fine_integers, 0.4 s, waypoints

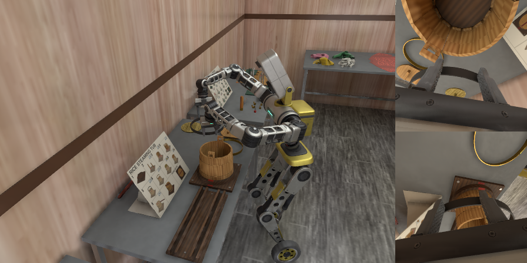R 480 -191 255, 0 31 -95, -100 0 0, 61. L 479 29 252, 0 -30 -95, 100 0 0, 61. Base. Camera 704 1500 1117, -9 -86 -50, -99 13 -4
48008,-19114,25475,-20539,20453,3253,6106,47947,2944,25188,20557,20580,-3184,6077,0,0,0

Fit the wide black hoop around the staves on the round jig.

47857,-18111,25651,-20286,20297,3583,6037,47673,1687,25392,20386,20281,-3495,6008,-1800,-215,1420
